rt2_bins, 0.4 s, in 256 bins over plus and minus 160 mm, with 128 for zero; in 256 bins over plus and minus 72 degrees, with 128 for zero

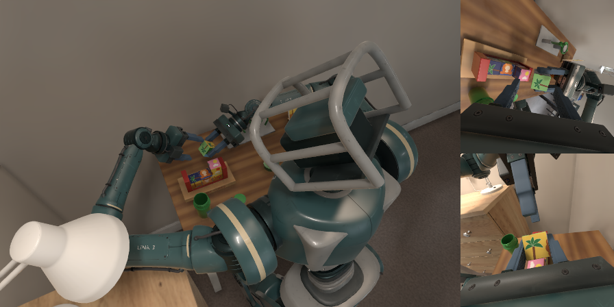R 439 97 173, -1 93 -38, 100 1 0, 39. L 441 144 208, 0 -71 -70, 0 -70 71, 68. Base. Camera -166 327 969, 54 -28 -79, -53 -85 -6

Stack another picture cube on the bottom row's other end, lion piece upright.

0 128 128 128 128 128 128 178 127 114 121 129 129 128 96 128 128 128
